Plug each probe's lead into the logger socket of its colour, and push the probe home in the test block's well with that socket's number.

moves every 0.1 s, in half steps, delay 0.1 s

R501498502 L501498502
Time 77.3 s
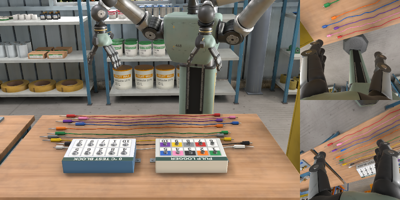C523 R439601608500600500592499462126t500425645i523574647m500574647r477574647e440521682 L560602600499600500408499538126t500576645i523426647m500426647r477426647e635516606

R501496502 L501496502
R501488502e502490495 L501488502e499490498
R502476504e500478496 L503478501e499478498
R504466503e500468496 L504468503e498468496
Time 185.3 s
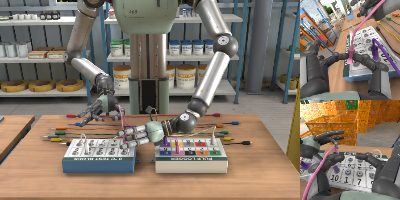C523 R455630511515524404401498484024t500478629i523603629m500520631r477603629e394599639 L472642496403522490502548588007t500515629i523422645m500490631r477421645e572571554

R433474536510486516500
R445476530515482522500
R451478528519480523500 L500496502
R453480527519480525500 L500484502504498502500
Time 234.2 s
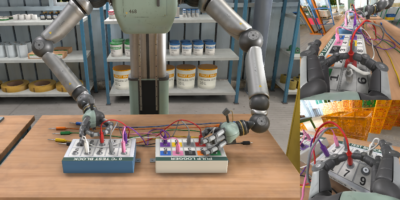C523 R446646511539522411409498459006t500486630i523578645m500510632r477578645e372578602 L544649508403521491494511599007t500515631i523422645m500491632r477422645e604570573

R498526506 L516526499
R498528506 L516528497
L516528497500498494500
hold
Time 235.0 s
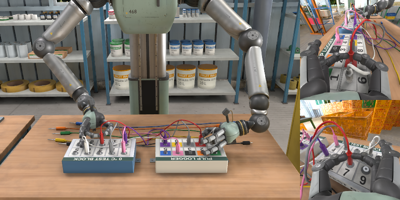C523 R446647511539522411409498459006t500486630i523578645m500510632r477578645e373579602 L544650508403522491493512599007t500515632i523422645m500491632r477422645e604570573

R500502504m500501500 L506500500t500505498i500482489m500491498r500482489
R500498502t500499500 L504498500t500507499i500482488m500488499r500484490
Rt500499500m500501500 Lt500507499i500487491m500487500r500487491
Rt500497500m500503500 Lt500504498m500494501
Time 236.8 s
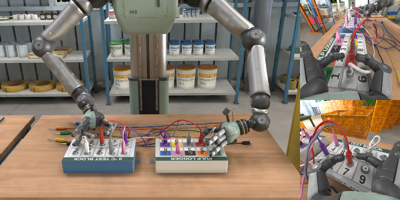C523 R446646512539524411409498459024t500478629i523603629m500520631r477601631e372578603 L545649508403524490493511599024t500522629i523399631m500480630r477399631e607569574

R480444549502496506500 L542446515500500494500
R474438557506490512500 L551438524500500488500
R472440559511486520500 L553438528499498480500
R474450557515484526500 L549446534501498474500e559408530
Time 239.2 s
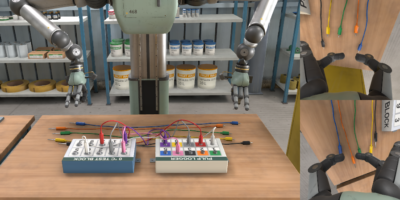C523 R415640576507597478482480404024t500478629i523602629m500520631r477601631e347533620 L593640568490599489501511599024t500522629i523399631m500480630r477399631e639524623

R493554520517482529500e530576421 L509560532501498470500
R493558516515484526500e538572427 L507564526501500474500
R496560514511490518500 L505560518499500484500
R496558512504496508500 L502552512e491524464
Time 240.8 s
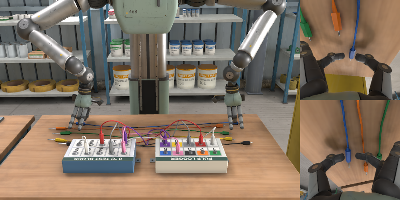C523 R413666581486599493483490402024t500478629i523602629m500520631r477601631e358558602 L595666575511599489513510599024t500522629i523399631m500480630r477399631e635536603

R500520502 L500518504
R498510502 L498508502498500500500i500498499
hold
R500500502 Li500498498
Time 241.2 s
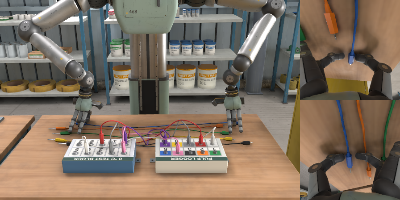C523 R414670581487599493478490403024t500478628i523602629m500520631r477601631e359560602 L595670575510599488516510598023t500521628i523399630m500480630r477399631e634539602

Li500499499
Rt500500501 Lt500501502
hold
Lt500502502
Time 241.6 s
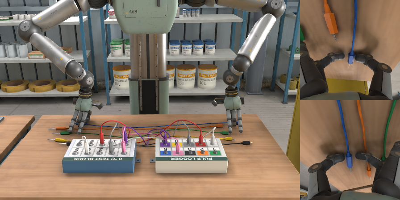C523 R414670581487599493478491403023t500479628i523602629m500520631r477601631e359560602 L595670575510599488516510598023t500521628i523398629m500480630r477399631e634539602

Lt500502502
Rt500499501
Lt500502503
R496500502
R492498502
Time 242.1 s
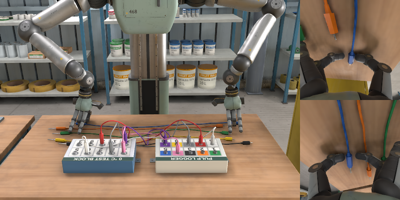C523 R414670581487599493478491403023t500479629i523602629m500520631r477601631e359560603 L595670575510599488516510598023t500521628i523398629m500480630r477399631e634539602

Rt500499501 Lt500503502
R498502502
Lt500503502
hold
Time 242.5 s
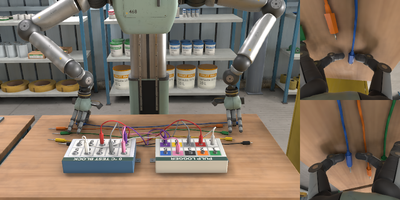C523 R413670581487599493478490403024t500479629i523602629m500520631r477601631e359559603 L595670575510599488516510598024t500521629i523398629m500480630r477399631e634539602

hold
Rt500501501m500498500r500502498 Lt500500501m500502500r500498498
Rt500504500m500495500 L498500502t500496500m500505500
Rm500495500
Rt500504500m500495500 Lt500496500m500505500
Rt500503500m500495500 Lt500497500m500505500
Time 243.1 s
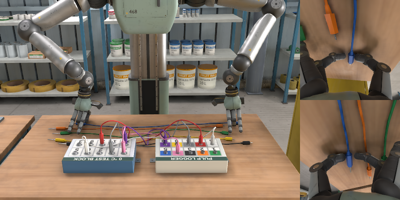C523 R413670582487599493478490403017t500481629i523602629m500516631r477601631e359559603 L595670575510599488516510598018t500519629i523398629m500483630r477400631e634539602

Rt500503500m500495500 Lt500497500m500505500
Rt500500501m500499500 Lt500497500m500502500
Rt500507496i500498501m500486491r500500499 Lt500499499i500501501m500505497r500498498
Rt500515489i500496504m500474479r500497502 L500500502i500503502r500500499
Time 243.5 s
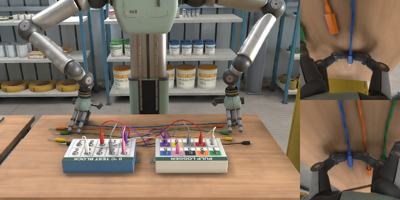C523 R413670581487599493478490403012t500483629i523602629m500513631r477601631e359559603 L595670575510599488516510598012t500516629i523398629m500487631r477400631e634539602

Rt500514490i500494505m500477483r500495504 Lt500498498i500504503m500506497
Rt500513492i500494505m500480487r500495504 Lt500497499i500503503m500505498r500500499
Rt500513493i500494505m500479487 Li500502502
R498498504i500494504m500478486r500496503 L498494502
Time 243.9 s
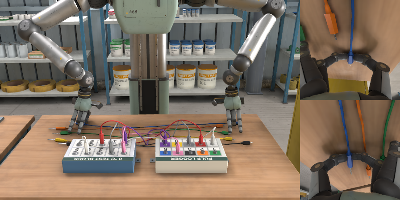C523 R413670581486599492478490403007t500485627i523596635m500511629r477598634e359559603 L595670575510599488516510598011t500517628i523401632m500488630r477404635e634539602

R498480502500502498500t500514492i500496503m500478485r500496503 L498474500500500502500r500496497
R500458498498502494500m500477483 L494450496500500504500
R503436482495504484500t500515491i500497502 L477432483500500514500t500497498i500501500m500505498
R509426464491506476500t500515490i500498501m500476482r500502499 L459422467503500524500t500496498i500501501m500506498r500499499
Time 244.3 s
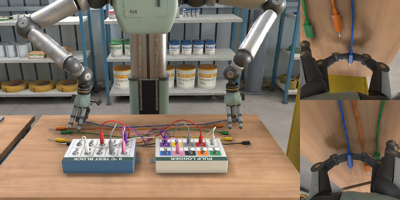C523 R413664580489599491477489403007t500485628i523591638m500510630r477590639e357556604 L594663574507599488516510598009t500516628i523403634m500489630r477402633e636536605

R514432446487506470500 L445428454505498530500t500495498i500501501
R516442435487506468500t500516490i500498501m500475481 L436438444503498532500i500502501m500508496
R516448431487506468500t500516489i500497502m500474480r500500499 L434446440503498534500t500494497i500502502m500509495r500502501
R516452429487506468500 L432450438503500534500t500494497i500502501m500510495r500503502
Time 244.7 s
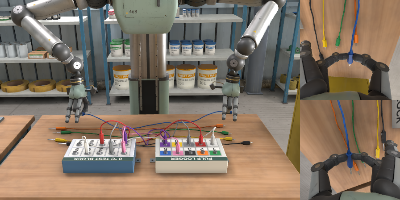C523 R417650568510598483470487406007t500485628i523589640m500510630r477592638e351544611 L581648564485598490512512599008t500515628i523405635m500489631r477402633e637530609

R514454430487506468500t500517488i500497502m500473478r500497502 L430454438503500534500t500493497i500504503m500511494r500505504
R514458432487506468500i500498501r500493504 L430456438503498534500i500503502m500512493r500507505
R512460434487506468500t500518488m500472477 L430458438503498534500t500492496i500505503m500513493
R510462434487506468500 L430460434503498536500t500491495i500505503m500514492e486506452
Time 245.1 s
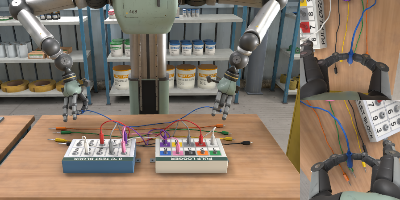C523 R420640552531591473462486408007t500486628i523585642m500510630r477587641e349537615 L565638550461592493509512599008t500515629i523408637m500489631r477408638e636531603

R510464434487506468500t500518487i500498501m500471476r500495502 L430464434503500536500i500505503r500504503
R510466432487508468500m500470475r500496502 L428466432503500536500i500505503m500515491r500505503
R510468432487508468500t500519486i500497501m500470474 L428472432503498536500t500490494i500505503m500516490
R510470434487506468500 L428474432503498536500i500505502m500516489r500502501
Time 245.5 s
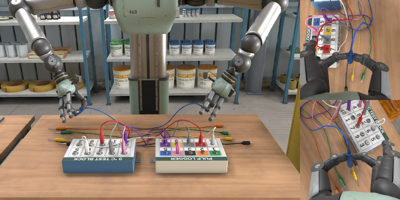C523 R423633539547580464456486411007t500486628i523584642m500510630r477582643e349536615 L551631537441581495506511599007t500515629i523413641m500490631r477412641e632533593

R508472436485506470500t500520485i500497501m500469472r500498501e505512484 L428476432503498536500t500489494i500504502m500517489r500503501
R506476436485506470500i500497501r500498501e507518480 L426478430503498536500i500503502m500518488r500503502
R506476434487508468500e509524478 L426482428503498536500t500488493i500502501r500504502
R506478436487508468500 L428484428503498536500i500503501m500519487r500504502
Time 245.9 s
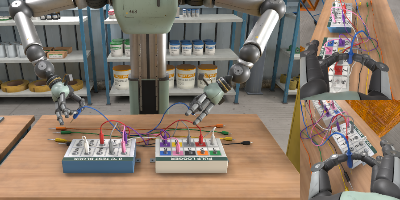C523 R425627522564561453448489415007t500486628i523580644m500510630r477580644e350539612 L533625520420559497502508600007t500515629i523418643m500490631r477417643e626539581

R504480436487506468500 L428484428503498536500t500488492i500501501m500520486r500502501
R504484438487506468500i500499501m500468471r500498501 L426486430503498536500t500487492i500499500
R506486438487508468500 L428494430501498538500i500498499m500521485r500498499
R506490438487508470500 L432508432501498536500t500486491m500522484
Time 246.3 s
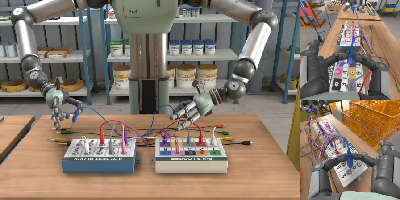C523 R426623507573540445442494418007t500486628i523579645m500510630r477579645e352546607 L516621504407536498500506600007t500515629i523419644m500490631r477419644e614550569

R504506438487508472500 L448542448503498530500i500498499
R504522442489506474500 L467574467503498522500i500498499m500523483r500498499
R507540466493504484500 L486580486500498512500t500485490i500497499m500524482r500498499
R506546486 L498566498i500498499
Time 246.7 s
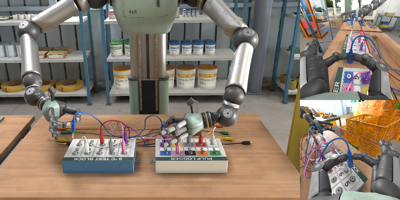C523 R427625494577520440438500421007t500486628i523578645m500510630r477578645e360560600 L506632493401516498499503600007t500515629i523417643m500490631r477417643e594566561

R504540500 L504546504t500484489m500525481
R502526504 L502530504t500485490i500502501m500523483r500502501
R502512504 L502514502t500489493i500504502m500519488r500503502
Lm500518488r500504502
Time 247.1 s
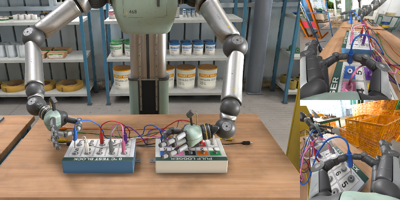C523 R427633493577520439438499422007t500486628i523578645m500510630r477578645e365566598 L506642493401516497498504600007t500515629i523417643m500490631r477417643e584573560

Li500503501
R502498502 L502498502i500503501r500501500
Li500503501r500501500
hold
Lr500502501
R502496502e502496490
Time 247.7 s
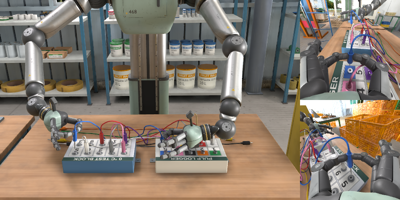C523 R427633493577520439438499422007t500486628i523578645m500510630r477578645e365567598 L506642493401516497498504600007t500515629i523422645m500490631r477421645e583573560

hold
hold
hold
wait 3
R498504506 L508504504
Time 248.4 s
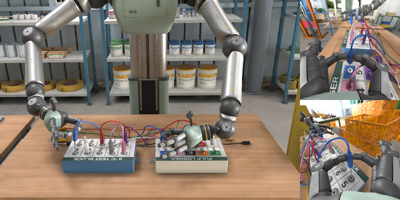C523 R427633493577520439438499422007t500486628i523578645m500510630r477578645e365566597 L506642493401516497498504600007t500515629i523422645m500490631r477423645e583573560

R496508510 L514508506
R496510508 L510510508
R498508504 L504508504
R502508502 L500508502
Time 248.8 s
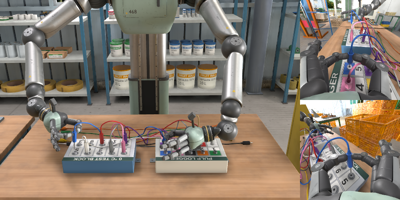C523 R426635494577520439438499422007t500486628i523578645m500510630r477578645e365567597 L508644494401516497498504600007t500515629i523422645m500490631r477423645e583574561

R504506502 L498506502
R504506502 L496506504
R502506502 L498506504
R498506504 L502506504
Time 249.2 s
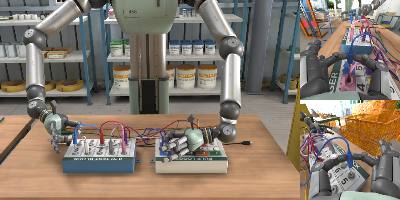C523 R427637494577520439438499422007t500486628i523578645m500510630r477578645e366568597 L507646494401516497498504600007t500515629i523422645m500490631r477423645e580575560

R494506508 L508506502498498498500
R488508512502500504500 L514506500492498490500t500488493m500519488
R484510514502500508500 L520506497486498484500t500486491m500522484
R488506512502500508500 L518506497490498488500t500483489m500525481
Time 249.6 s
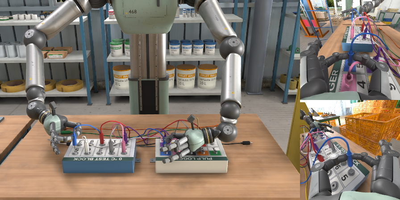C523 R425639495576521439438499422007t500486628i523578645m500510631r477578645e366568597 L508647493402520496497508600007t500515630i523422645m500490631r477423645e581575560

Lt500480485m500528477
Lt500477483m500531474
L510500500498500498500t500475480m500533470
Lt500474479m500534468
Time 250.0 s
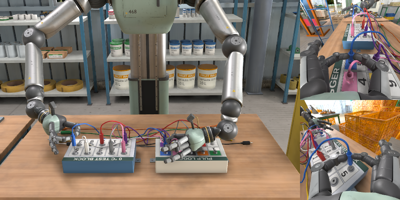C523 R424640496576523439438498422007t500485629i523578645m500511631r477578645e365567598 L509648493403523495497511599007t500516631i523422645m500491631r477423645e583573561

hold
hold
hold
R500498502
R500508502 L512504498
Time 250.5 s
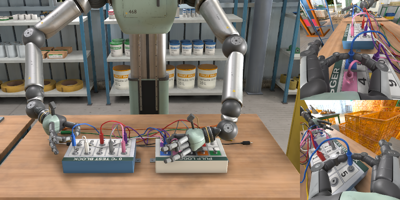C523 R424640496576523439438498422007t500485629i523578645m500511631r477578645e365567598 L509648493403523495498511599007t500515631i523422645m500491631r477423645e584573561

R500518504 L512508496
R500528504 L512514496
R498532502 L512518498
R500534502 L514522498
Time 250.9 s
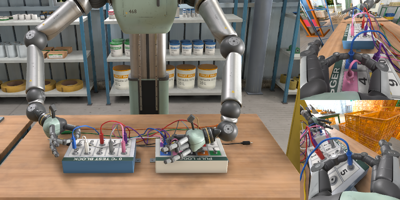C523 R424643496576523439438497422007t500485629i523578645m500511631r477578645e367569597 L509649493403522495498511599007t500515631i523422645m500491631r477423645e581574560

R498534504 L514522498
R498530506 L514524498
R496526504 L514528498
hold
